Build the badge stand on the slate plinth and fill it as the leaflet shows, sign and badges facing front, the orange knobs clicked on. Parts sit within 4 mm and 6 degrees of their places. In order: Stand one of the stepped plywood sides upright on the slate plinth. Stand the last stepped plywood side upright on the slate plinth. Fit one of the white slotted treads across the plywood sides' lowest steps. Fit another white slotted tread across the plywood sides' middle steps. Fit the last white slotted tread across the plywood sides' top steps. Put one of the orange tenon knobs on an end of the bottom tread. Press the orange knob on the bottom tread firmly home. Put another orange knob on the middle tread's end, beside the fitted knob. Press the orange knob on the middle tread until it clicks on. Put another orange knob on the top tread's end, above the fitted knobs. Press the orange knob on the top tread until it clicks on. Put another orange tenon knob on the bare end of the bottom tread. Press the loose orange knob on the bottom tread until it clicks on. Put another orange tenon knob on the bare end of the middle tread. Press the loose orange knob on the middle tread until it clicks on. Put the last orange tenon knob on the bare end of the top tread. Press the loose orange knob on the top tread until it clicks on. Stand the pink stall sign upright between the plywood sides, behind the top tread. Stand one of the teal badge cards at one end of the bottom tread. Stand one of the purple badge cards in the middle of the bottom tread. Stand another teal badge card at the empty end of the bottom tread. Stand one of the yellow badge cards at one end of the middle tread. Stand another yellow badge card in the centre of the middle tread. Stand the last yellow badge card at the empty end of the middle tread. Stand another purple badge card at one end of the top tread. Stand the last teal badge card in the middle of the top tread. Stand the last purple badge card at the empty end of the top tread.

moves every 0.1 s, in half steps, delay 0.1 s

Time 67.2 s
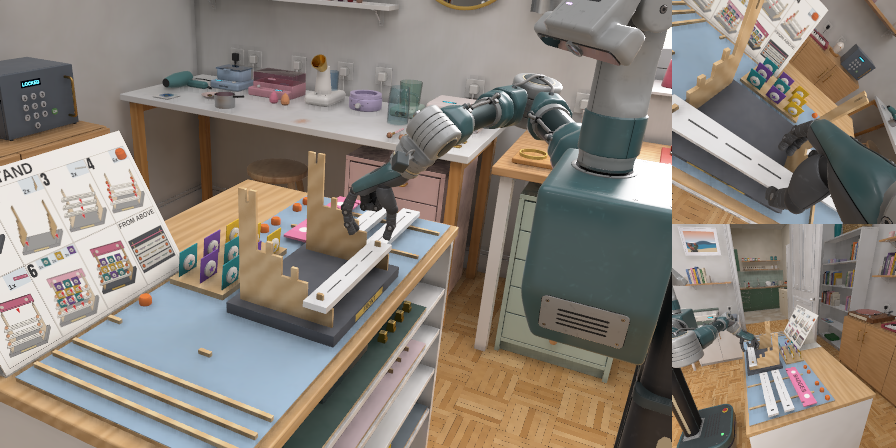C523 R525620522504600499410504544052t515513624i523580625m506580625r490540566l479539560e612571566

R548506568500502500500
R538524558500502502500
R522538548503500503500
R509542539505500503500
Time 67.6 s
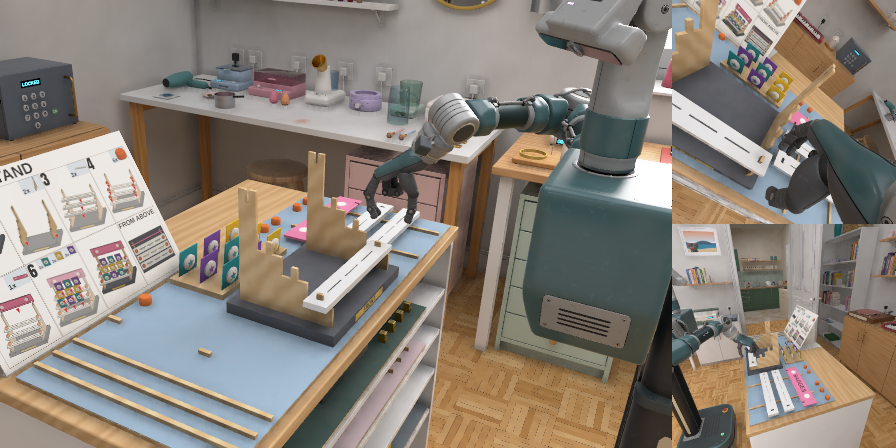C523 R534622536504600498411504545052t515513624i523580625m506580625r490540566l479539560e630577563

R506532528
R505518515502502502500
R503506505
hold
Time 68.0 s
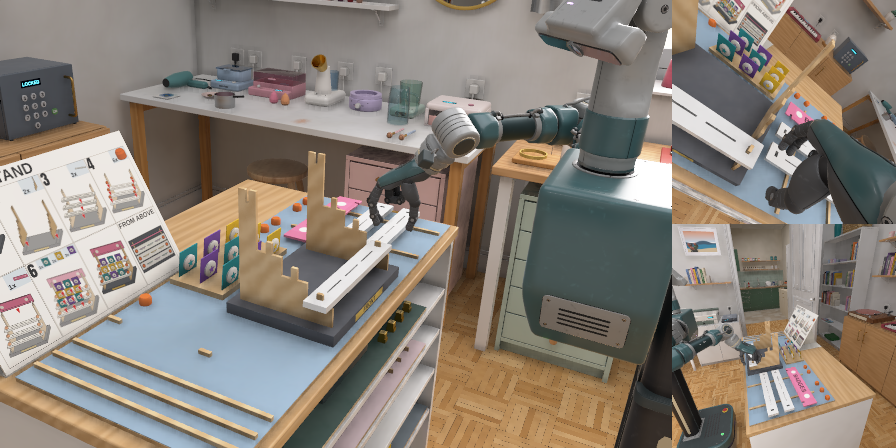C523 R535628542502600500411502545052t515513624i523580625m506580625r490540566l479539560e634579562

hold
hold
B504496500
B511486500
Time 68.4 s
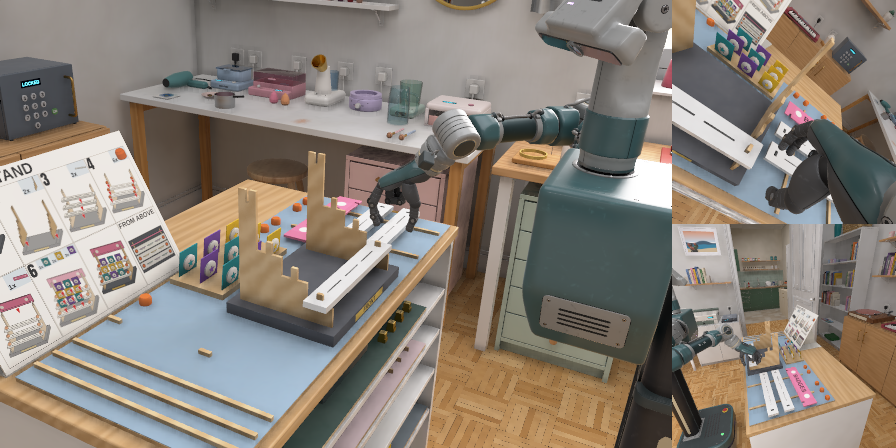C523 R535628542502600500411501546052t515513624i523580625m506580625r490540566l479539560e633579563

B521474500
B527466501
B529464501
B526468501
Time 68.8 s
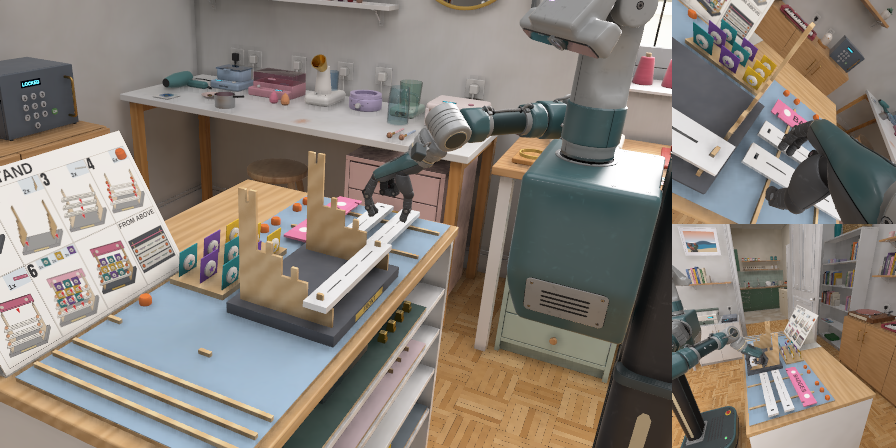C523 R531628560502600500411502545052t515513624i523580625m506580625r490540566l479539560e630579579

B519477500
B508490500
R502496490
hold
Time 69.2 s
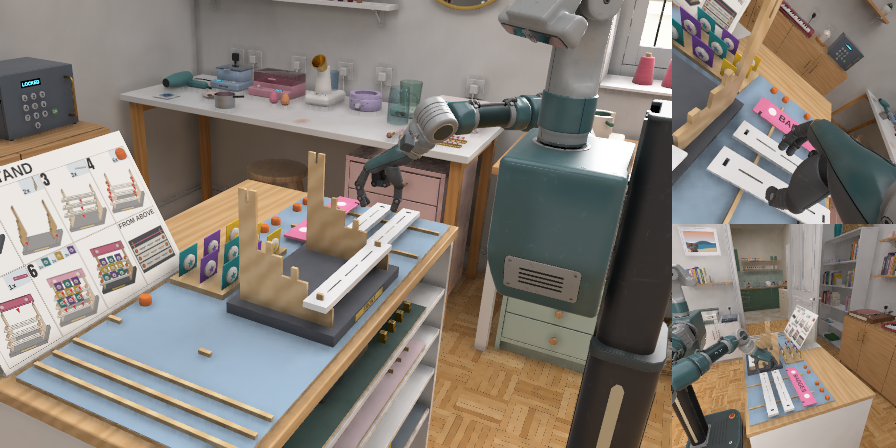C523 R529628567502600500411501545052t515513624i523580625m506580625r490540566l479539560e628579587

hold
hold
hold
hold
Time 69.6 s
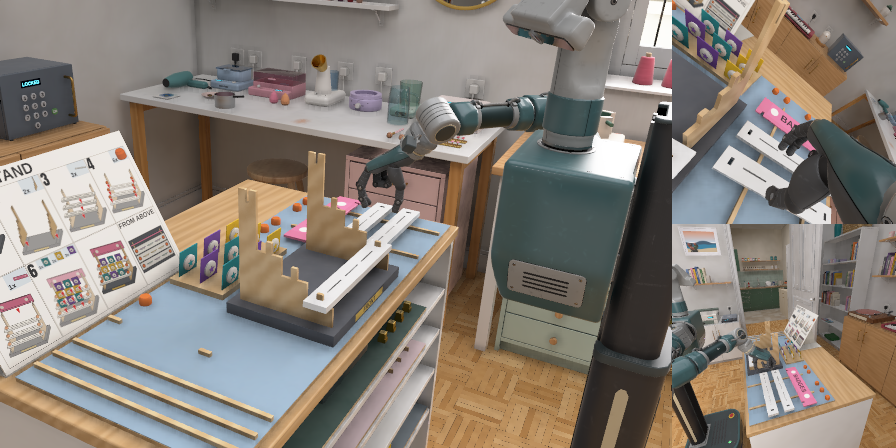C523 R530628566502600500411502545052t515513624i523580625m506580625r490540566l479539560e628579586

hold
hold
R503496503
R508496508
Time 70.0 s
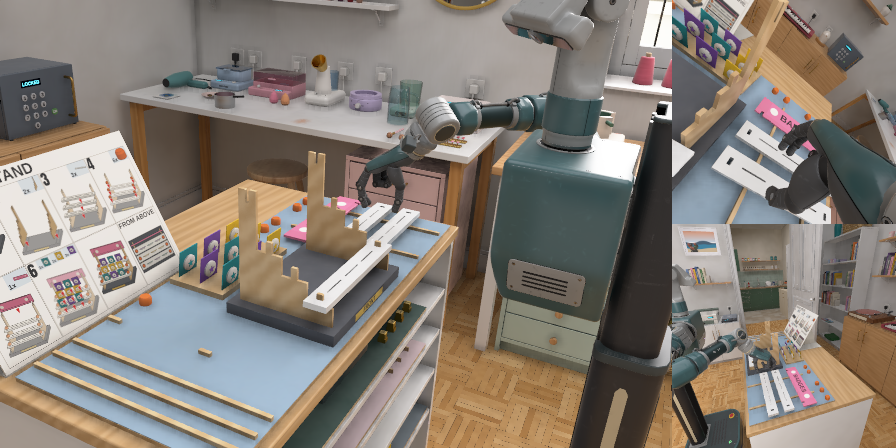C523 R530628567502600500411502545052t515513624i523580625m506580625r490540566l479539560e629579587

R516508520
R521524532
R527536541
R529542544
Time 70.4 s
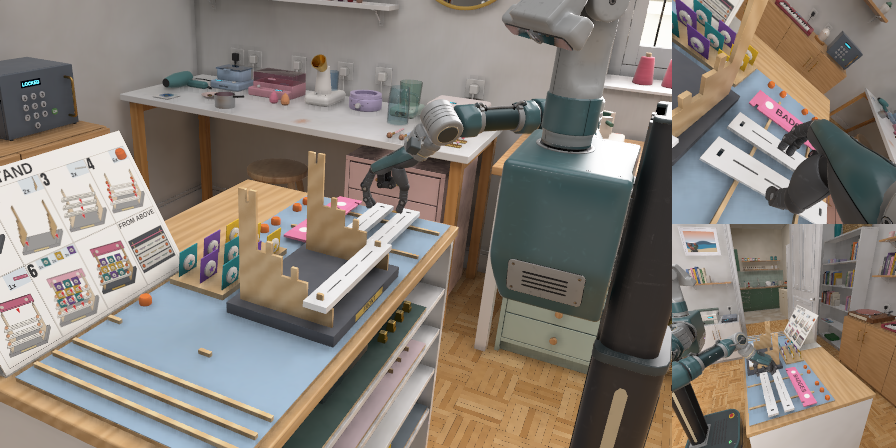C523 R534633574502600500411502545052t515513624i523580625m506580625r490540566l479539560e636581584

R523542534500500502500
R514540520
R507532506
R500522498
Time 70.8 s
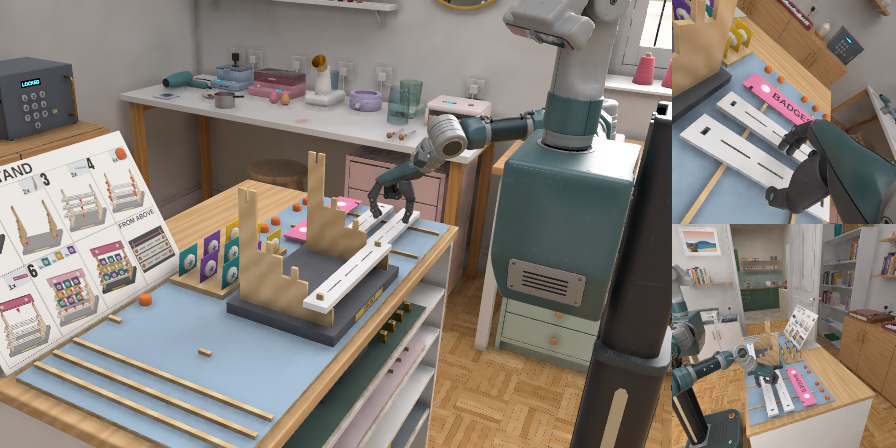C523 R537641579501600499411501545052t515513624i523580625m506580625r490540566l479539560e641582582

R501512496
hold
hold
hold
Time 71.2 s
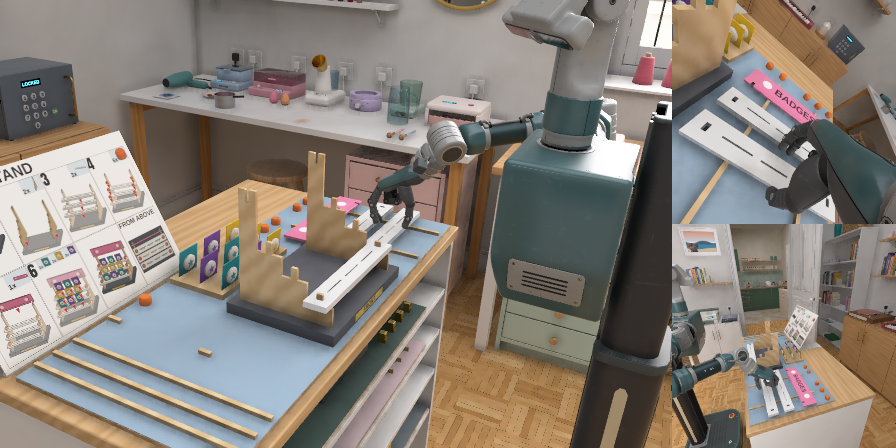C523 R537643579501600499411501545052t515513624i523580625m506580625r490540566l479539560e640582582

R498504498
R498510498
R500518498
R500524498
R500522498
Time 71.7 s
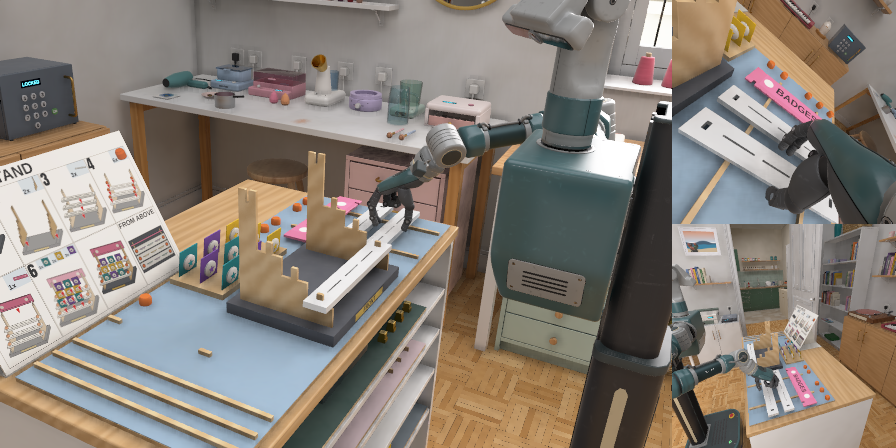C523 R537646579501600499411501545052t515513624i523580625m506580625r490540566l479539560e639582582

R500514498
hold
hold
hold
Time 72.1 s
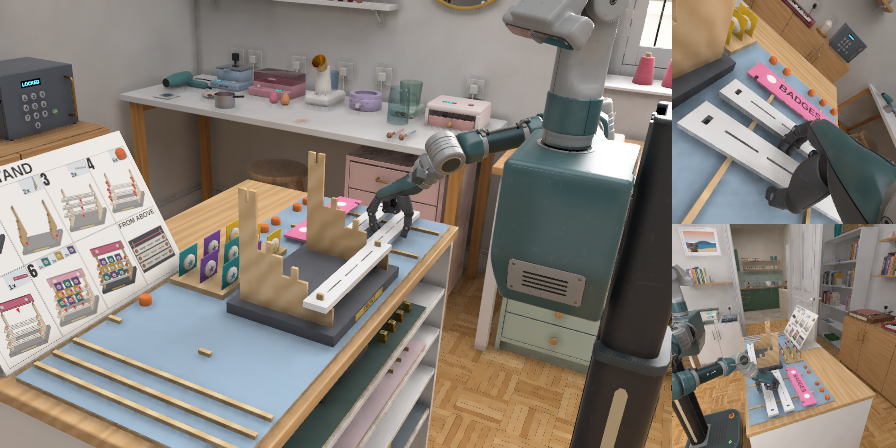C523 R537649579501600500411501545052t515513624i523580625m506580625r490540566l479539560e639583582

Rt500505500i500494500m500494500
Rt500511500i500489500m500489500
R500500498t500505500i500498500m500498500
Rt501515497i500494499m500495498r500501498l500500498
Rt503529492i499489497m499489496r500500497
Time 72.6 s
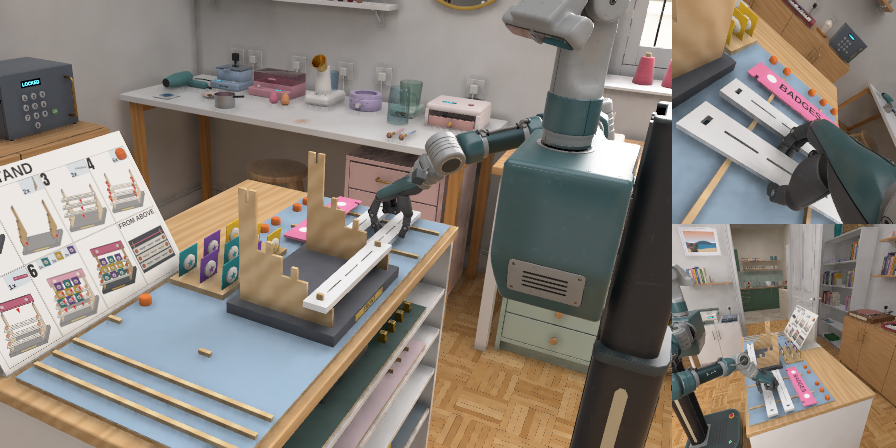C523 R537649579501600499411501545042t515518625i524575626m506575625r490540566l479539559e639583582

Rt503535488i498483496m499483494l501500497
Ri498482496r500500497
Rt503535488i498479495m500480494r500500497l501501497
Rr500500497
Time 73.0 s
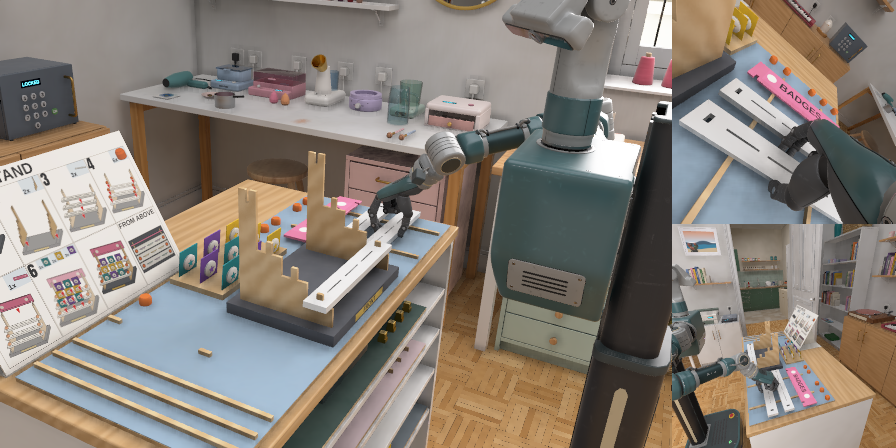C523 R537649579501600499411501545038t515522624i523575625m506575625r490540563l479539556e639583582

Rr500500497l500500498
Rt503536487r500500497l500500498
R501494496
R501484496t503535488i498482496m499482494r500501498l500501498
